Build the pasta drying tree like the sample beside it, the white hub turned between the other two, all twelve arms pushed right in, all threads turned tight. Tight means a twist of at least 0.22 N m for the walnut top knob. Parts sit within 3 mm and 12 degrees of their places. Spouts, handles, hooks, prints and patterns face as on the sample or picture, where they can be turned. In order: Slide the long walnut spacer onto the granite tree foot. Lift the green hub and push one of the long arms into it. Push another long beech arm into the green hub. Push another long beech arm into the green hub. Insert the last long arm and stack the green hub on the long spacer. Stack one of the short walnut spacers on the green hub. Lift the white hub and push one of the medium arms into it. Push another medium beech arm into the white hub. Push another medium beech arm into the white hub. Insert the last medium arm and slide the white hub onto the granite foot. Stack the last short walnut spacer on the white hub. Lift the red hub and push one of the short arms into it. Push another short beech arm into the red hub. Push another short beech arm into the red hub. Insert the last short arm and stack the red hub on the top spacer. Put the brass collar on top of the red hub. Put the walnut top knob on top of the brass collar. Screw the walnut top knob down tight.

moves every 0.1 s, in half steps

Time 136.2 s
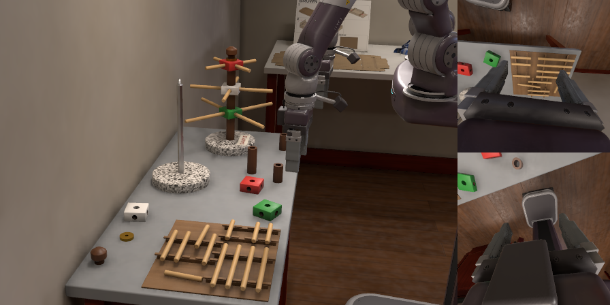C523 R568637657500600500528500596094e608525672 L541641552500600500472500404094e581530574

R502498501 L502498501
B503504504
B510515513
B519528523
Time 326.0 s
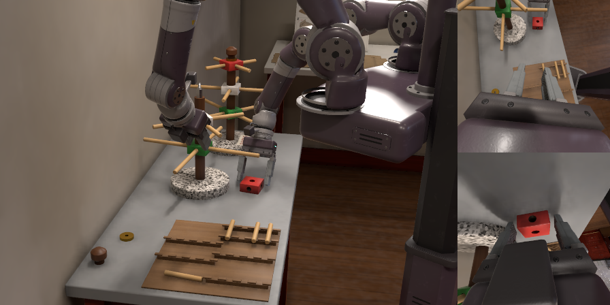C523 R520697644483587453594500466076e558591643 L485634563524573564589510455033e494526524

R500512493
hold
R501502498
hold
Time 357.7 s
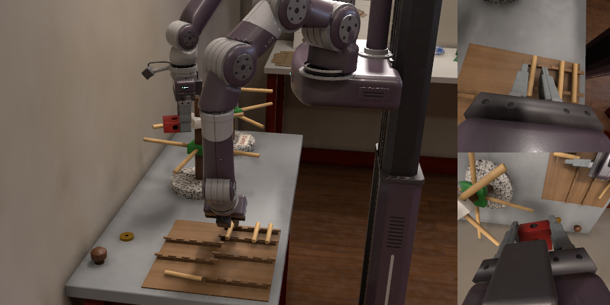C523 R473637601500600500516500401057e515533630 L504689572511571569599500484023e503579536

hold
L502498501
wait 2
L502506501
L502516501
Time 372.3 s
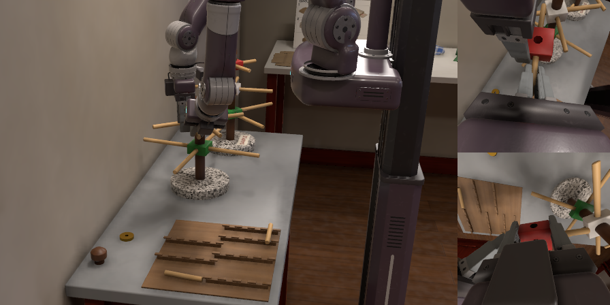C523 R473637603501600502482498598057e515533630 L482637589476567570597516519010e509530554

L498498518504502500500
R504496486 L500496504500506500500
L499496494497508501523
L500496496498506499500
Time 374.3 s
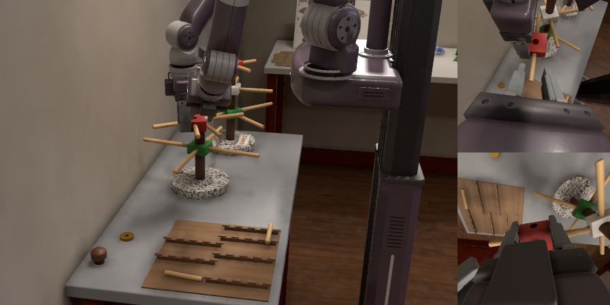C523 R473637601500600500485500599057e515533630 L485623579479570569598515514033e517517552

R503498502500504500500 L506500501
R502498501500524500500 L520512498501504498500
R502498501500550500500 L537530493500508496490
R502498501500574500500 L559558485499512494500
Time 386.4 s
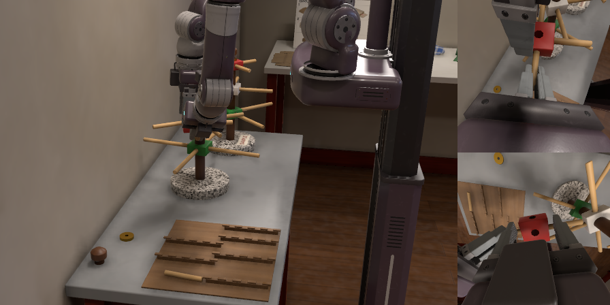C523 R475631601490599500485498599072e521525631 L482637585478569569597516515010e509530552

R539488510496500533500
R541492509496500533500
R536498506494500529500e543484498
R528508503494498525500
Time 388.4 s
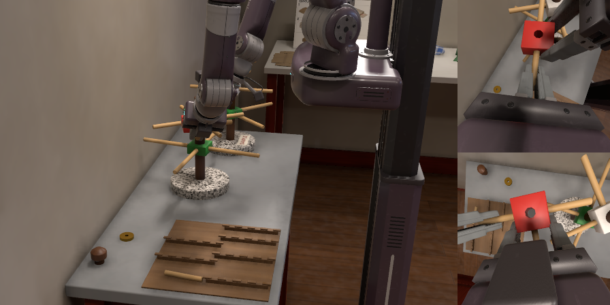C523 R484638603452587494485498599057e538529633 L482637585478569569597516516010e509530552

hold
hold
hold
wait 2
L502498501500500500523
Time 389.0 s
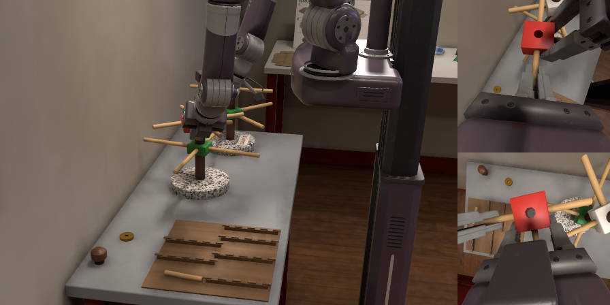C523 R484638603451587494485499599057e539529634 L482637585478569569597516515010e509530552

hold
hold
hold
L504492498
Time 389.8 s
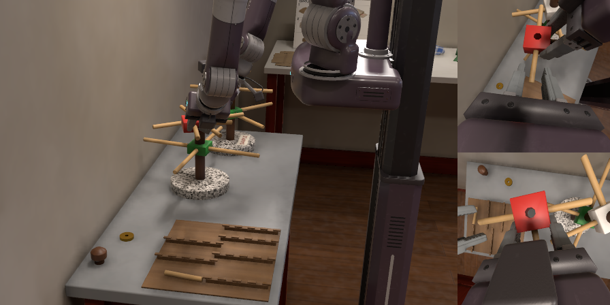C523 R484638603451587494485499599057e539529634 L484629580476569569597516517033e513524550

L506504445502474497500
R501492503503498499500 L498548431503462495490
R495480504507492500500 L494580419504454493500
R490466508512486500500 L491596415504450493500
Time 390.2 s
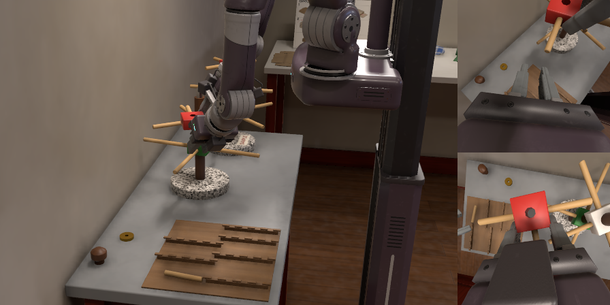C523 R483635603452587494480495598057e538527634 L484641564460568562588511545023e516531539

R488452512517478499500 L493600413504448493500
R489448514518474497500 L495600412503448495500
R490454513518474494500 L495600412501448494500
R491464511517476492500 L495602412501448494500
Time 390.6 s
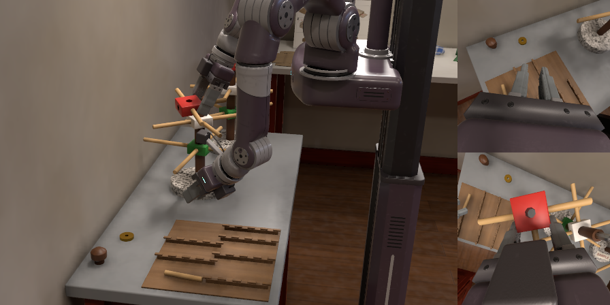C523 R481625605455589497462484591057e536517634 L482663545443568546566505575023e519552526

R491470511515476491500 L495602410503446492500
R489474510514476490500 L496600411503448492500
R491478511512476488500 L498596419501452494500
R493482512509474485500 L499580436499462494500
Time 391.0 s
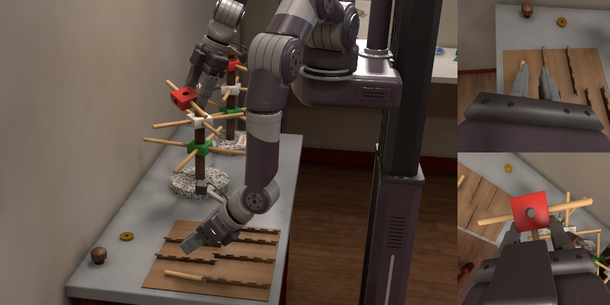C523 R478620607464593498445480581057e532512635 L481684528433570527536499593023e524573520

R492484509508470484500 L501556463498476496500
R492490509504468482500 L502532485498488499500
R492494509500466481500 L502512497
R492498509495462481500 L500500500498498499500
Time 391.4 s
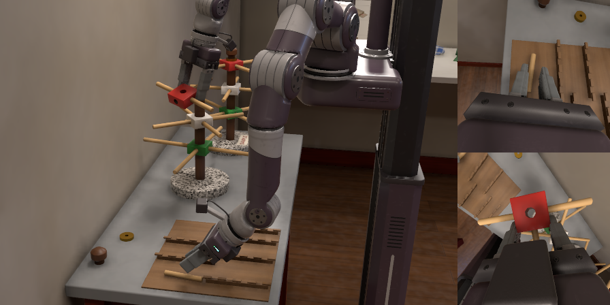C523 R476618609479597493425488565057e528510638 L481690524432570521529499596023e525581520

R490502508492456479500
R490512508487452480500
R489520507482450484500
R489528507476450490500
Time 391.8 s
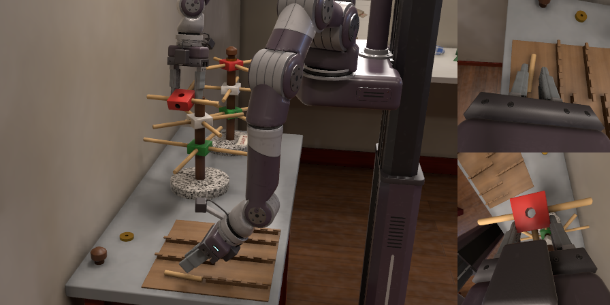C523 R473622610497598478406505535057e520515643 L480690524432571521529500596023e525581520

R489538507470448495500
R488548509467448503500
R485556509466450510500
R488554509471458513500
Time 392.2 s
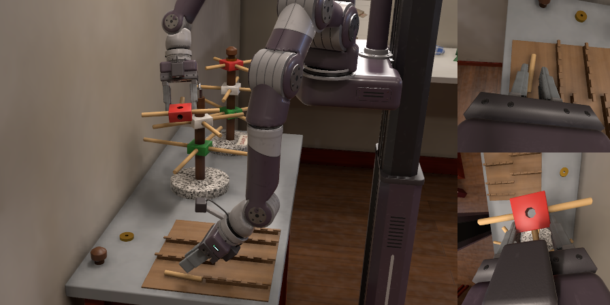C523 R470633612507590457400506496057e509526649 L480690524432571520529500596023e525581520

R491542506477470514500
R497526505486484510500
hold
hold
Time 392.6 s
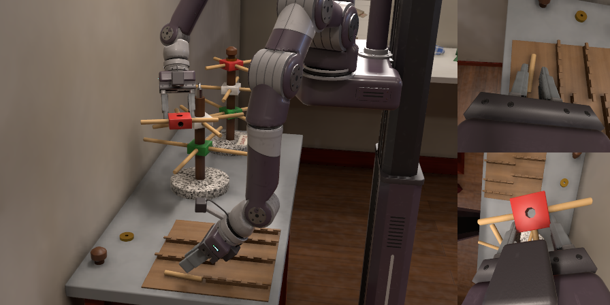C523 R469638612507587450401500486057e505533652 L480690524432571521529500596023e525581520

hold
L502498501
L502500501
L502508501
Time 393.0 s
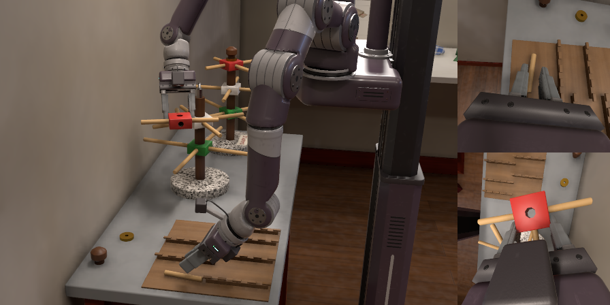C523 R469638612507587451401500486057e505533652 L480691524432571521529500596023e525581520

L502518501
L501528498498502499500
L501532498
L502524501
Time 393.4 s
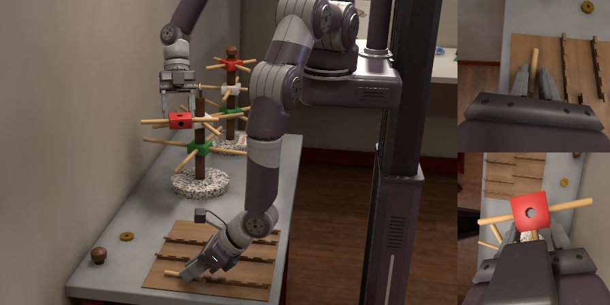C523 R469638612507587451401500486057e505533652 L480697523433571521530500595023e525587521

L502514501
hold
L503506502500500500477
hold
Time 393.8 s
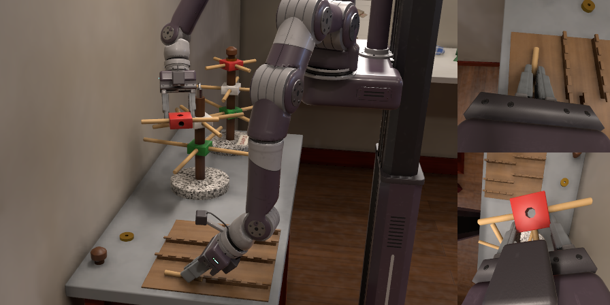C523 R469638612507587451401500486057e505533652 L481697523432570521530500595011e525589521

hold
hold
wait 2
L499492502
L501474503
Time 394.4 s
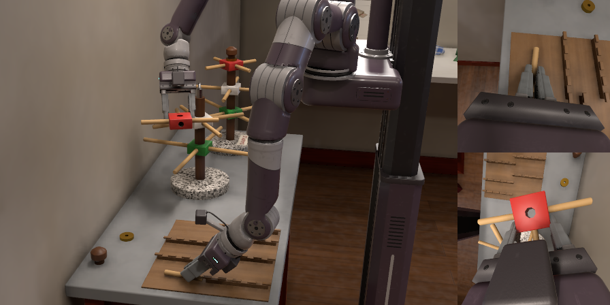C523 R469638612507587451401500486057e505533652 L480696523433571521530500596010e525588521

L500442512498506499500
Re501500498 L499418525499514502500e486422492
L496408549497530505500
L494406571496544507500
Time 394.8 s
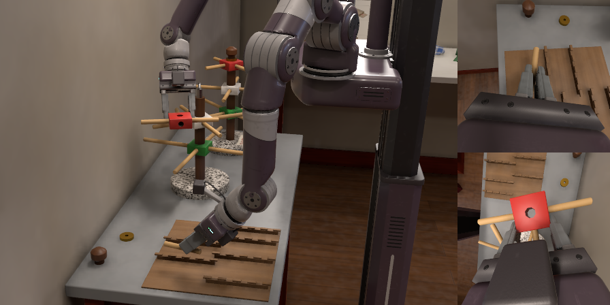C523 R469638612507587451401500486057e505533652 L479680530435571529544504590010e522573520

L492406585496552507500
L490404588497554508500
L491404591497556508500
L493406592497556508500
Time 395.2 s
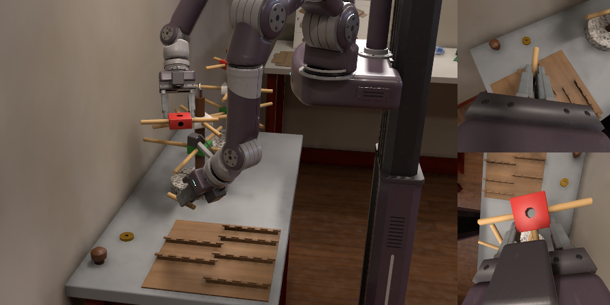C523 R469638612507587451401500486057e505533652 L477660549447569549574509566010e516554527

L495404591497556508500
L496404589496556507500
L496406589496556507500
L496410587499554506500
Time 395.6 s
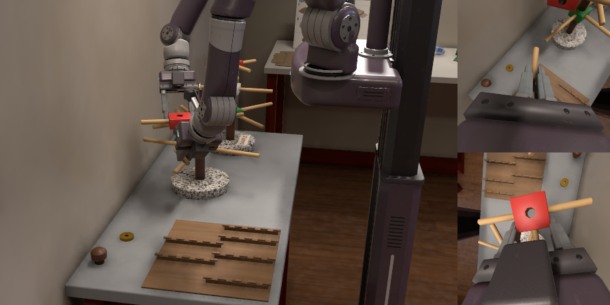C523 R469638612507587451401500486057e505533652 L476641567467570564594516532010e511535540

L497428581500542504500
R502498501 L495450572500528504500
L497474555501514503500
L500490535
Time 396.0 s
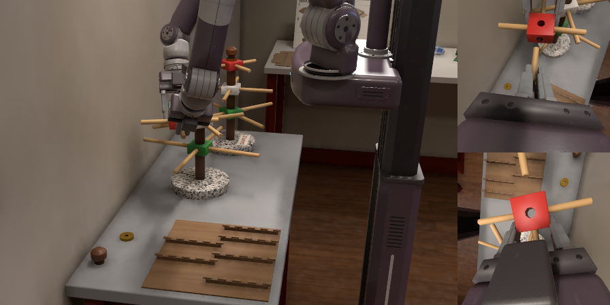C523 R469638612507587451401500486057e505533652 L475632580477570568597518515010e509526551

L501496517
hold
L502498504500502500500
hold
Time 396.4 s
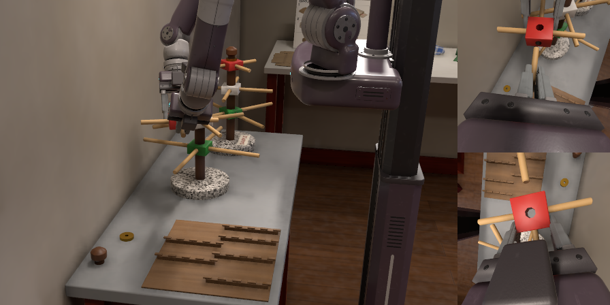C523 R469638612507587451401500486057e505533652 L474632581478569568597518514010e508526552

hold
L502502504497498501500
L504508509
L504510512496498500500
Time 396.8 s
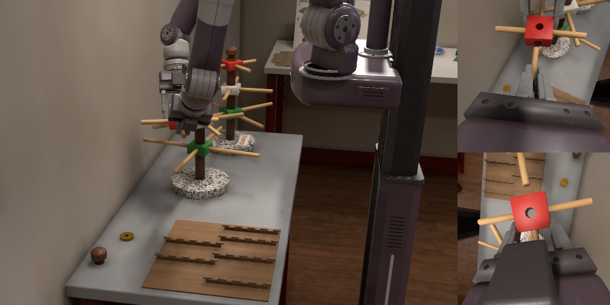C523 R469638612507587451401500486057e505533652 L475633583477570567597518515010e508527553

L503508511
L502504513
L499500516
L499498516
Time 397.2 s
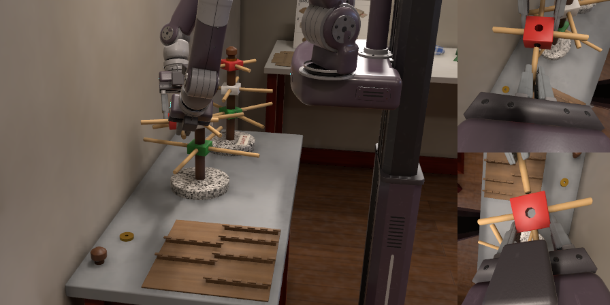C523 R469638612507587451401500486057e505533652 L474635585477571566597518515010e507527555

L501498517
L498500522504500500500
L498502527506502501500
R504496498497498501500 L497500524506502501500
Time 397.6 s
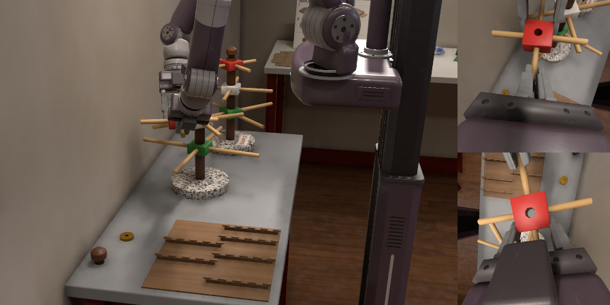C523 R468638613507587452401500486057e505532652 L473635589477570568597518515010e506528557

hold
L501500510
hold
hold
L503500511
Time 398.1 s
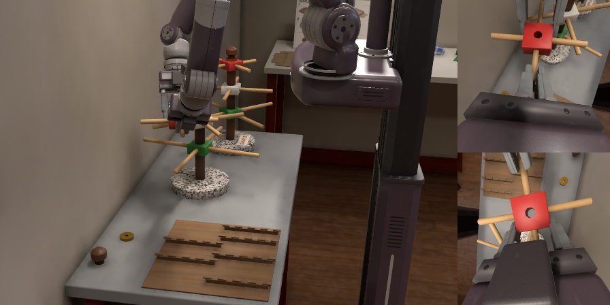C523 R468638613506587451401499486057e505532652 L473635589477570568597518515010e506528557

L501500514
L499498521
L499498525
L497500531
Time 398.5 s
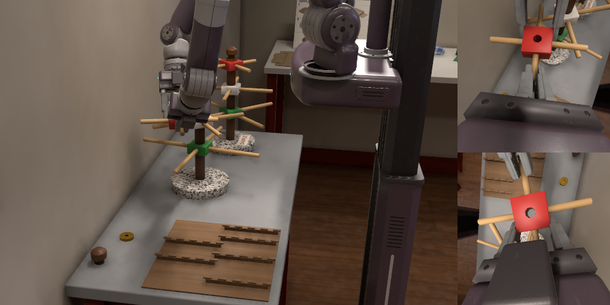C523 R468638613506587451401499486057e505532652 L473635592477570568597518515010e506528559

L499500532
L501498529
L502500520
L504498505502500501500
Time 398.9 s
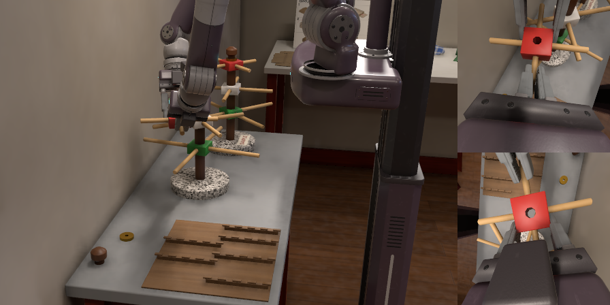C523 R468638614506587452401499486057e505532653 L473635593477571567597518515011e506528561

L506498494498500499523
L505498496498500499500
hold
hold
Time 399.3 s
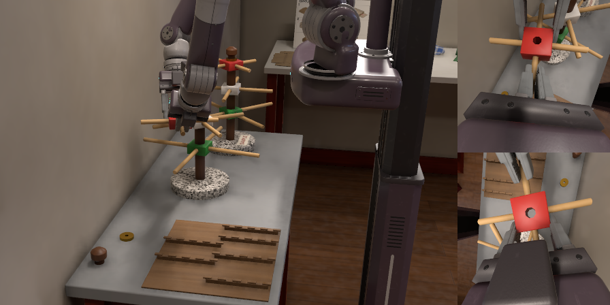C523 R469638612507587451401500485057e505533652 L473635592477572566597518515010e506527560

hold
hold
L503496499
L505490496
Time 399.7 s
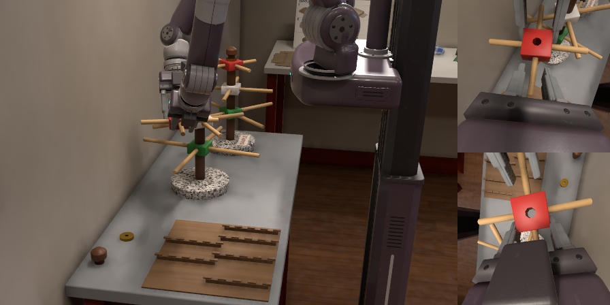C523 R469638612507587450401500485057e505533652 L473634592477572566597517515034e506527560

L508478491
L513460480
L518448471
L517452473
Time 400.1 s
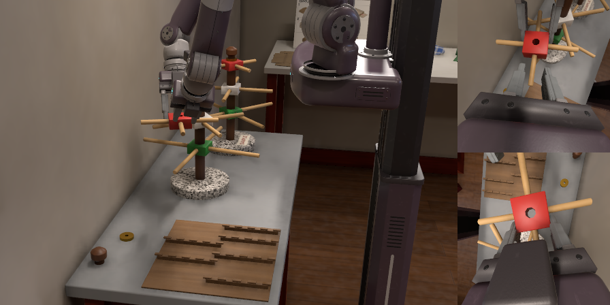C523 R469638612507587450401500485057e505533652 L475626587476572566597518515034e511521558

L513464480
L506480490
L504492498
hold
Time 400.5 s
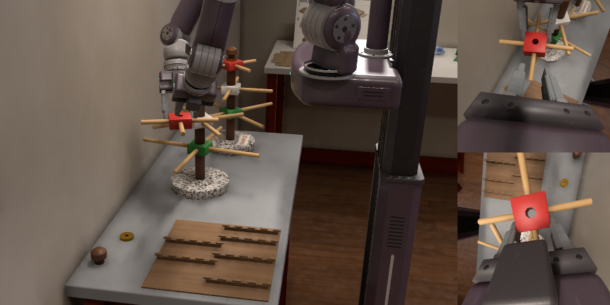C523 R469638612507587450401500485057e505533652 L476623585477572566597518515034e514517557

hold
R506480509500502500500
R510456518500506500500
R513426532500512500500
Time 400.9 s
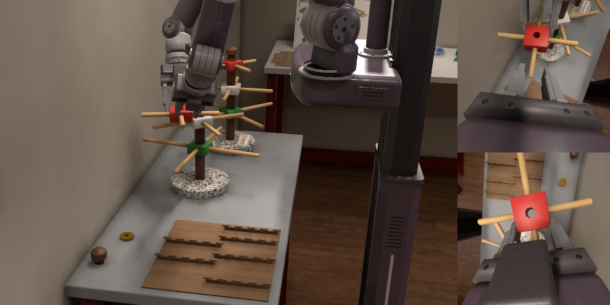C523 R470632615505587450401499489057e507529653 L476623585477571566597517515034e514517557

R517406545500518500500
R524402560500522500500
R529410572501526498500
R532434588501532498500
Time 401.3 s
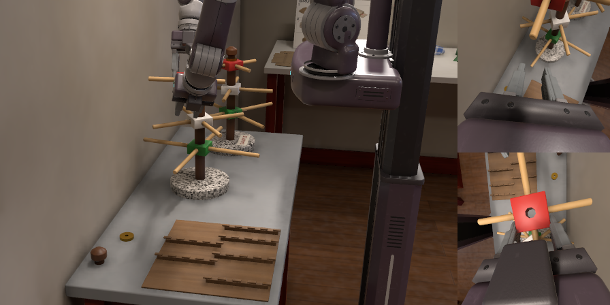C523 R474612628495587450400499507057e519511662 L477623585477571566597517515034e514517557

R535462599501536498500
R536496598501536498500
R532518585503532499500e514486539 Le502500501
R522526556502522501500
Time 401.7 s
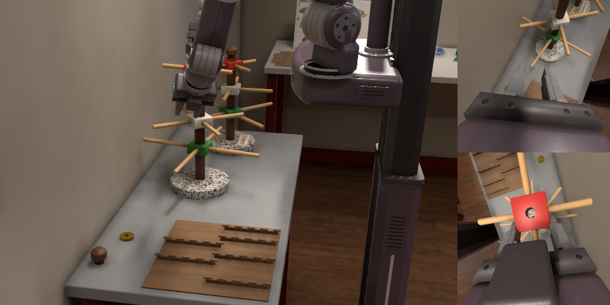C523 R481612647483587453405499532057e528504672 L477622585477572566597518515034e514517557

R511524528502510501500
R505514510
hold
hold
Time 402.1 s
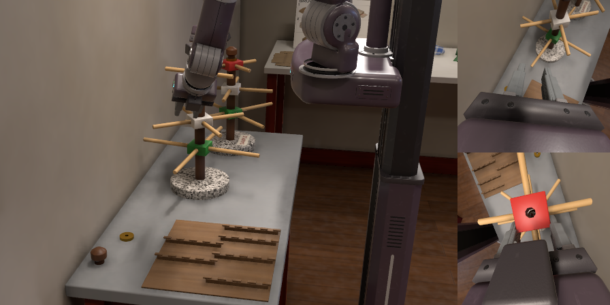C523 R482615649482587454406498534057e527505673 L476623585477572566597517515034e514517557

R503498499500500500500
hold
hold
hold
hold
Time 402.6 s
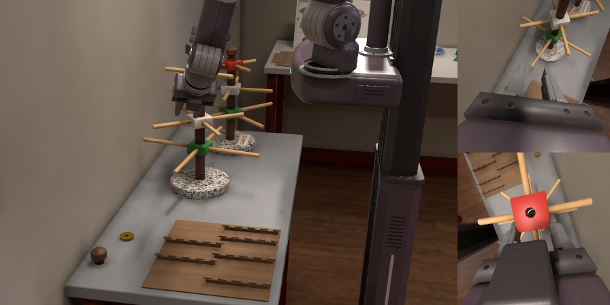C523 R482615649482587454406499534057e527505673 L477623585477572566597517515034e514517557

R503502502e507508500 Le509504505
R503508502501500498500
R505516503
R503522502499498497500
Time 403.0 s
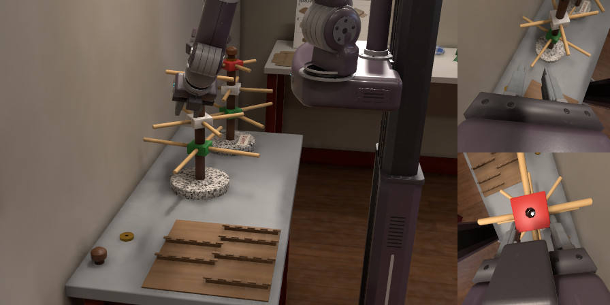C523 R482618649483588455406500534057e526507673 L477622585477572566597518515034e515518558

R503524502
R503524502
R503522502
R503520502
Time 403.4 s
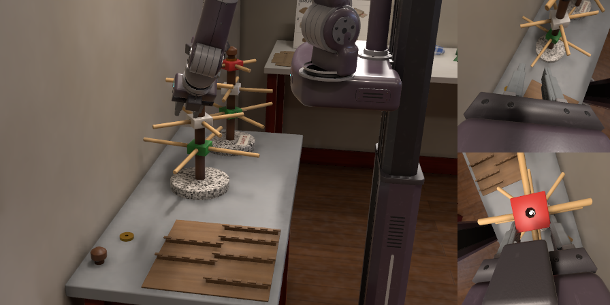C523 R482623649484588454406500533057e523511674 L476623585477572566597517515034e515518558

R504516500
R502512501
hold
hold
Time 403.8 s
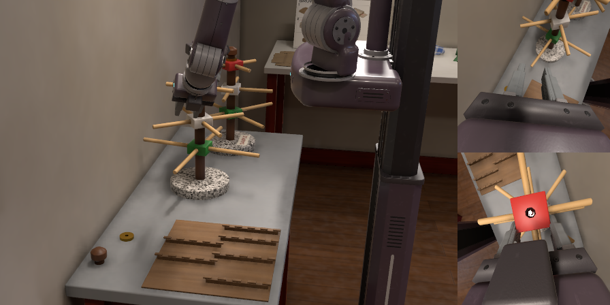C523 R482626649484588454406500533057e521513674 L477623585477572566597517515034e515518558

hold
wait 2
R503502502
R503506502
R502512501
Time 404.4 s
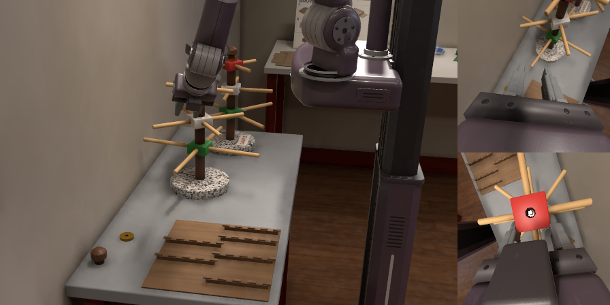C523 R482626649484587454406500533057e521513674 L477623585477572566597517515034e515518558

R502518501
R503516502
R502508501
R502502501
